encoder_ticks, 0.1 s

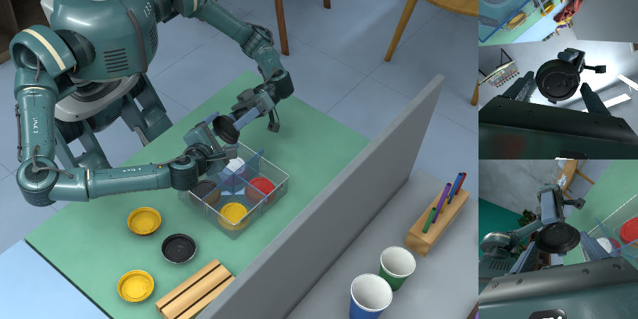R joints 76 42 -82 94 -28 55 -33, 437 -8 994, -26 93 -27, 70 -1 -71, 82. L joints 36 36 -39 105 -57 51 -109, 436 9 993, -1 -100 -2, 71 -2 70, 91. Torso joints 337. Base. Camera 1116 -803 2072, -41 52 -75, 76 65 3
2916,2527,1111,3116,1725,2678,1675,82,2459,2454,1608,3239,1403,2632,808,91,337,0,0,2048

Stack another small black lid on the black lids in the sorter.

2916,2527,1111,3116,1725,2678,1675,80,2458,2454,1608,3239,1403,2632,808,81,337,0,0,2048
